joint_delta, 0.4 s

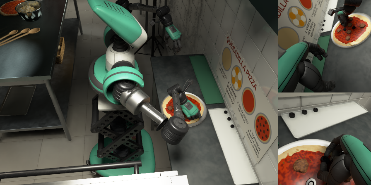R joints 79 50 -104 129 30 -95 148, 422 -152 8, 28 20 -94, 57 -82 -1, 7, tips 18 30 106, 18 61 108, 6 43 73, -10 41 65, -21 40 59. L joints 114 89 -89 138 108 -67 -3, 330 190 236, 1 1 -100, -59 81 0, 62, tips 15 -8 124, 24 -85 125, 6 -86 125, -9 -40 66, -21 -39 59. Torso joints 309. Base. Camera 33 -1015 1162, 6 68 -73, 100 -9 -1

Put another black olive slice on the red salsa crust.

R501501501501501499499504t499497501i499504500m500500500r500500501l500500500 L500500500500500500500499t500500500i500500500r500500500l501500500
